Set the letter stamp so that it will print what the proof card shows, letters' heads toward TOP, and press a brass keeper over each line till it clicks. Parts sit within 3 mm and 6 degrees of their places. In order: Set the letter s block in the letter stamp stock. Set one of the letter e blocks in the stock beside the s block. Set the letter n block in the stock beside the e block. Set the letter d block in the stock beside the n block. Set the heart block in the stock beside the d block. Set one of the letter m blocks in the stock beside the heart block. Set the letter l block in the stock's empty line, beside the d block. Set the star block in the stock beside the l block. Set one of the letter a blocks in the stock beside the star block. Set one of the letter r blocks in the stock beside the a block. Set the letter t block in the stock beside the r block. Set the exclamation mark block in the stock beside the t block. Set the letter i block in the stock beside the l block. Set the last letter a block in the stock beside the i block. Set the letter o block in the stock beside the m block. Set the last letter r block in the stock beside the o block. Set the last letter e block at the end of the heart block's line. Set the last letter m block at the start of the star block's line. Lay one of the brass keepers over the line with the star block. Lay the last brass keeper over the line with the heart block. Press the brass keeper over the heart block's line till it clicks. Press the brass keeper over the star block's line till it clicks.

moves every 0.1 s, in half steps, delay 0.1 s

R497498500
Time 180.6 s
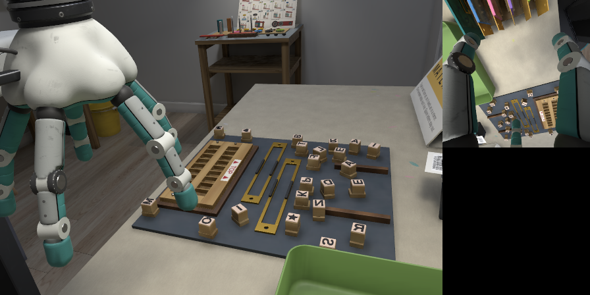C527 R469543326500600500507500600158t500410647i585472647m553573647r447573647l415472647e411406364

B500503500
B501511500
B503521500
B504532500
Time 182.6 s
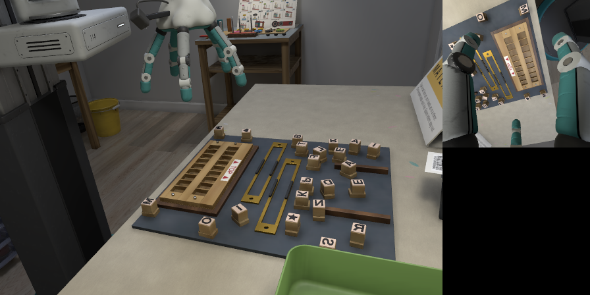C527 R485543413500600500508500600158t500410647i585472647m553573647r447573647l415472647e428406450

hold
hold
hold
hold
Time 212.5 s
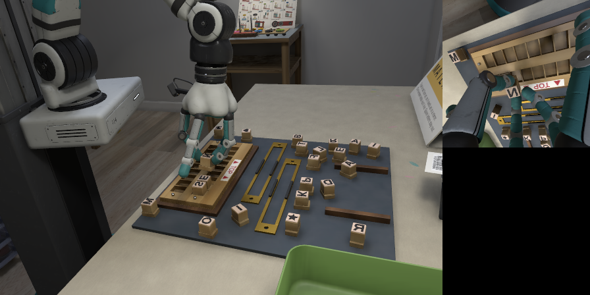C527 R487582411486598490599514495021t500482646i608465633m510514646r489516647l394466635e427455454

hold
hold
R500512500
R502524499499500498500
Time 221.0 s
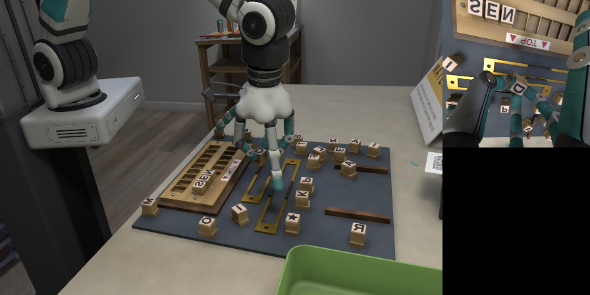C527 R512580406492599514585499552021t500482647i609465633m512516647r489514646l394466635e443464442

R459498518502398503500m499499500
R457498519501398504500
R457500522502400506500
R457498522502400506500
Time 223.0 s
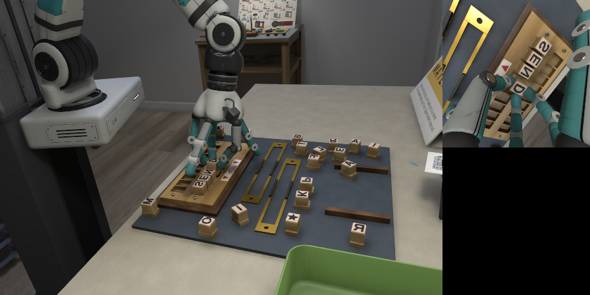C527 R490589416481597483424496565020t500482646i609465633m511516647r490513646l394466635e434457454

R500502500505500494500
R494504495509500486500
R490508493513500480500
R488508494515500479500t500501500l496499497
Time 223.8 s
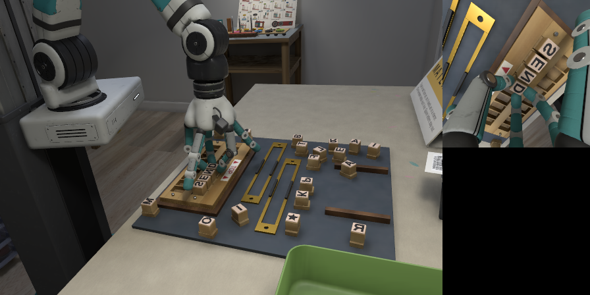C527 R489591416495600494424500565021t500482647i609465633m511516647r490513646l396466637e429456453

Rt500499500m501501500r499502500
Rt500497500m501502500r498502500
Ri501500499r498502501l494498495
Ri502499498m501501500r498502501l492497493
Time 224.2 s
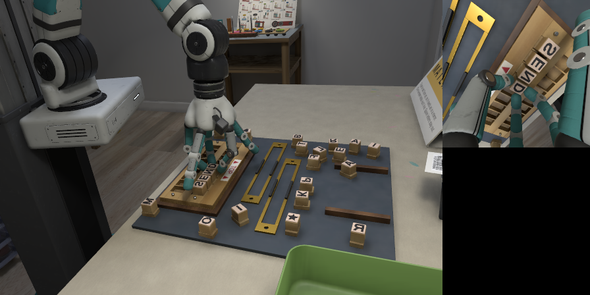C527 R489591416495600494424500565024t500480647i609465633m512518647r489515646l399467639e429456453

Ri503499497l494498495
Rm500499499
Ri502499498r500501500l490497492
hold
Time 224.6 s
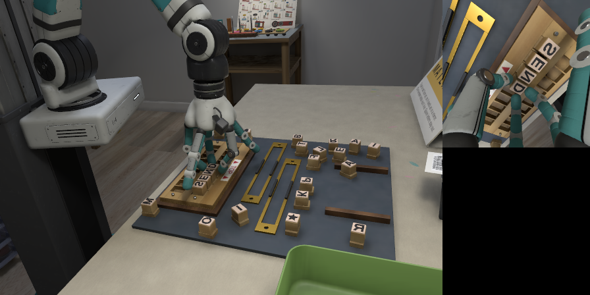C527 R489591416495600494424500565028t500478647i611464630m513518647r487517647l396466637e429456453

Rr500501500l492498493
hold
R499498498
R499492498
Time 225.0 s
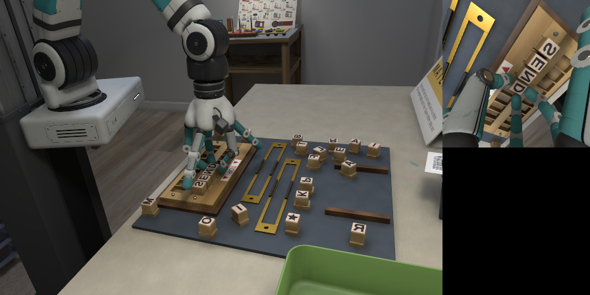C527 R489591416495600494424500565027t500478647i612463629m513517646r487518647l388464630e429456453

R499484498
R498474501
R500468503
R505474514
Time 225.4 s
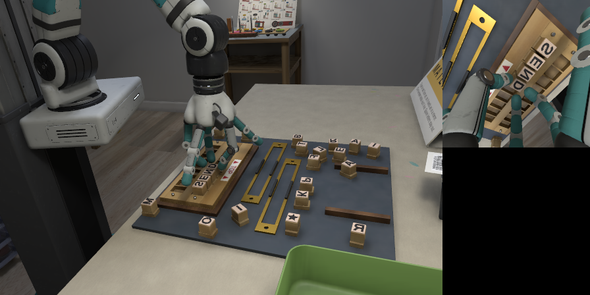C527 R489588416495600494424500565028t500478647i612463629m513517646r487518647l387464630e427455454

R511482529500496500500
R521490552499494498500
R530494570500492497500
R537496587502490499500
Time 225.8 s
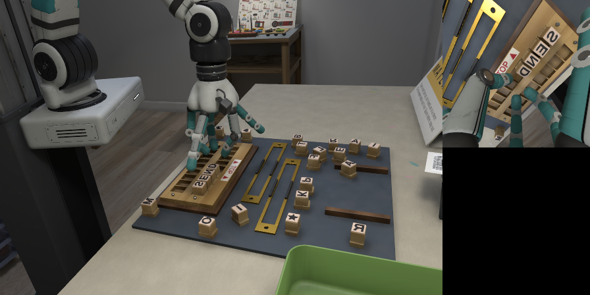C527 R492584422496600493422501563028t500478647i612463629m513517646r487518647l387464629e425454457

R542496596502490499500
R544498599500490497500
R543502598500490497500
R540506590502490499500
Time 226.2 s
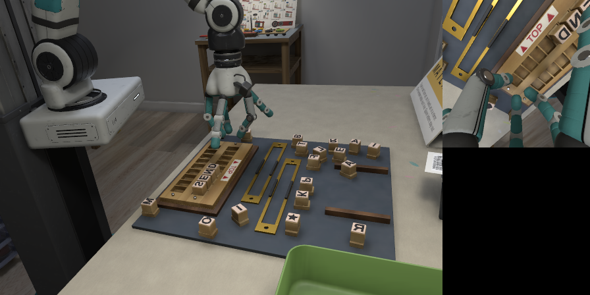C527 R501583442497600493418502557028t500478647i612463629m513517646r487518647l387464629e427454462

R533508578502490499500
R524510559502492499500
R516510538
R508506517
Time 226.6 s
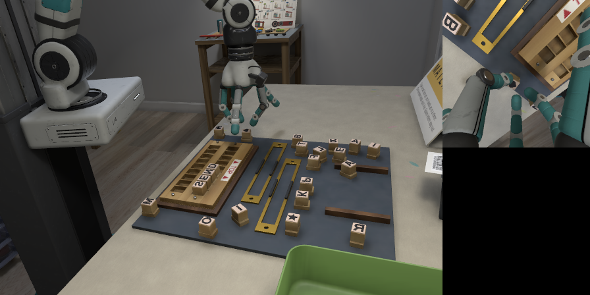C527 R509585459498600492414502551028t500478647i612463629m513517646r487518647l387464629e433456466

hold
hold
hold
hold
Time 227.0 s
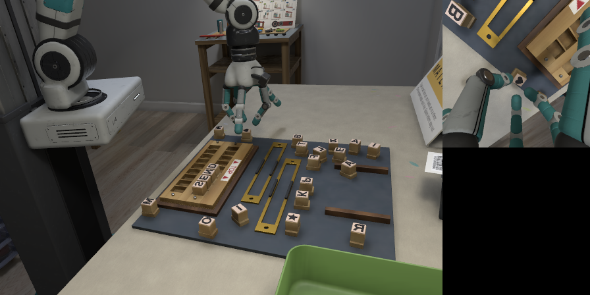C527 R510586462498600493414502551028t500478647i612463629m513517646r487518647l387464629e434456467

hold
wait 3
R494508499
R492516499502498499500
R493522498
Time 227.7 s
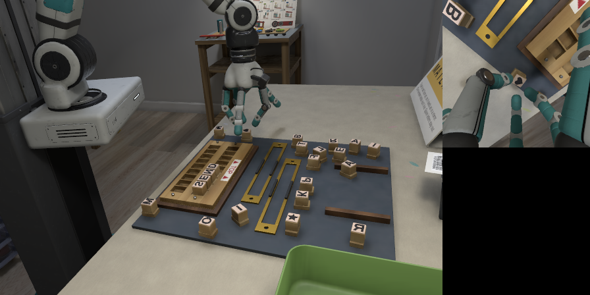C527 R509588462498600493414502551028t500478647i612463629m513517646r487518647l387464629e435456467

R496524498500500500500
R499520498
R499514498t500502500m499499500r501498500
R499506498t500505500m497497500r503496500
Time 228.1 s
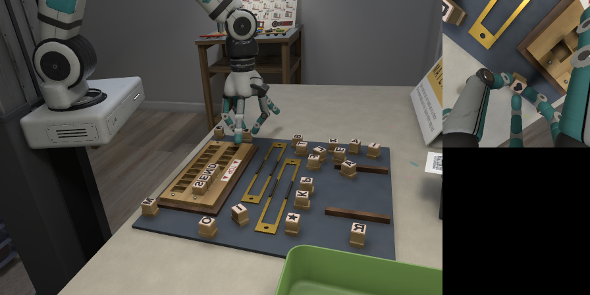C527 R509592462498600493414502550028t500478647i612463629m513517646r487518647l387464629e438458467

R497502500t500505500
R497500500t500502499m500499500r501498499l500499500
Rt500501499i498501502m500499499l501500501
hold
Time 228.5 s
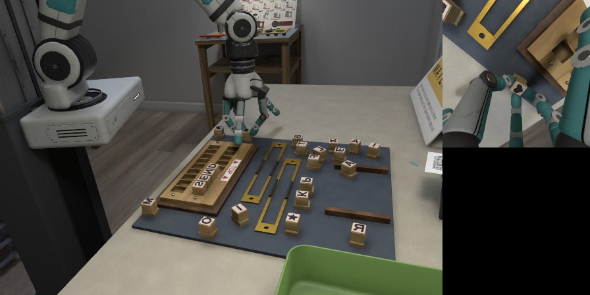C527 R509593462499600493414502550021t500482647i612463629m511516647r490514646l387463630e438458467

Ri497501503l502501501
hold
Rr500499500l501500501
R499496498l501500501
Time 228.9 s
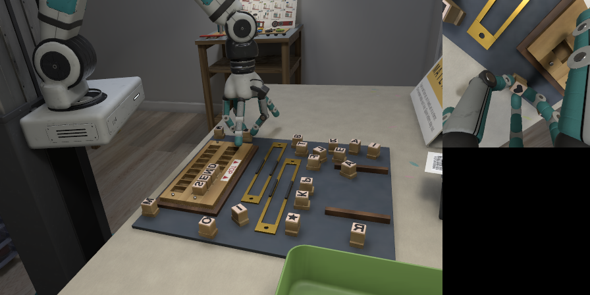C527 R509593462499600493414502550021t500482646i610464632m511516646r490514646l390464631e438458467

R499490498
R499482498
R499470498
R498460497m499499500
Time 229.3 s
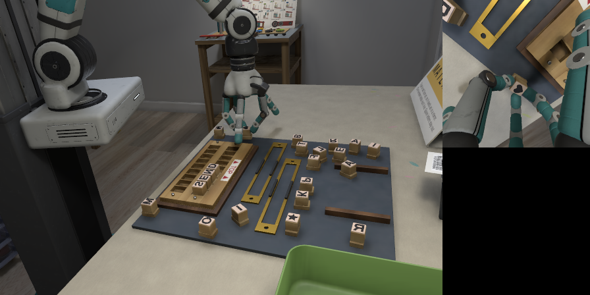C527 R509591462499600493414502550021t500482646i609465633m511516646r490513646l391465633e437457467

R491456484498502501500
R484460465497504502500
R475470439495508506500
R465480416493510508500
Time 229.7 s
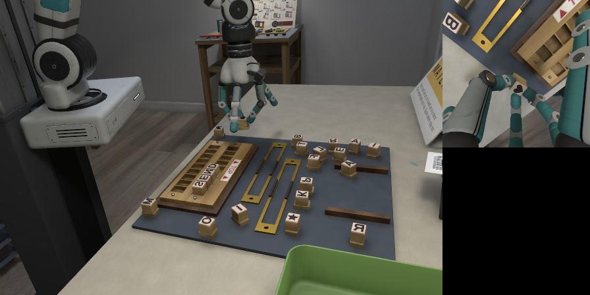C527 R507582456497600491415502552021t500482646i609465633m511516647r490513646l391465633e431455466

R458490399492512509500
R452496391491514512500m500498499
R454502397491514512500
R459506408492512509500
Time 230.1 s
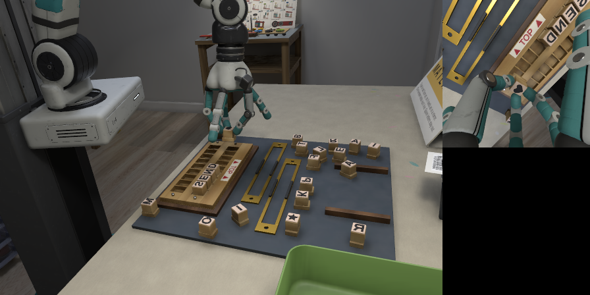C527 R497580435489599487420499560020t500482646i609465633m511516646r490513646l391465633e427454462

R470508430493508508500
R480508453495504506500
R488506477m499499500
R495502494
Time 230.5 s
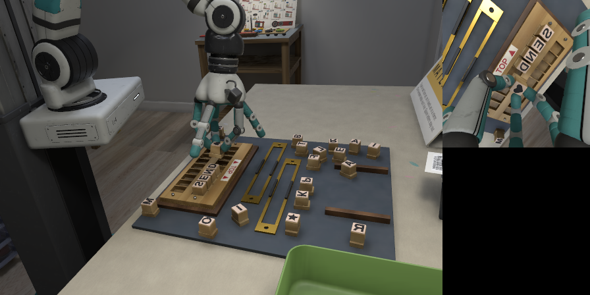C527 R492582422484597484423498564020t500482646i609465633m511516646r490513646l391465633e429455458

hold
Rm499498499
R499500498
R500512500500504503500
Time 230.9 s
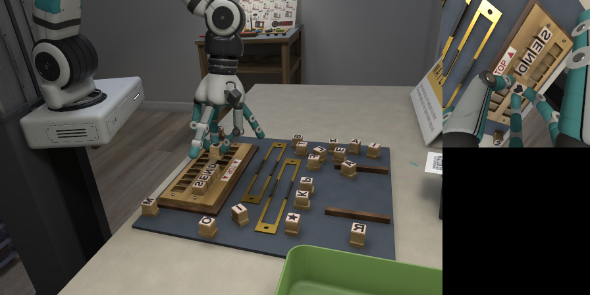C527 R491582421483597484423498564020t500482646i609465633m511516647r490513646l391465633e429455458

R502522499501504504500
R502524499
R499520498500502500500
R497514500
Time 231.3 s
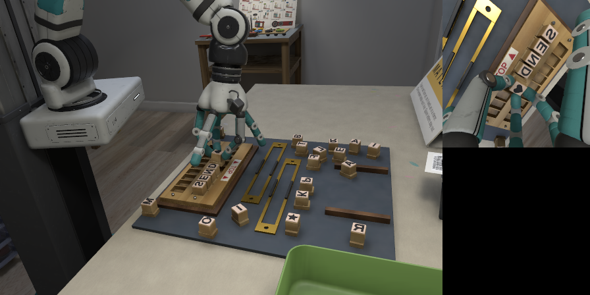C527 R492587421481597484425496566020t500482646i609465633m511516647r490513646l391465633e433457456

R498508501
R501502502
R504500502
R500502500505500494500
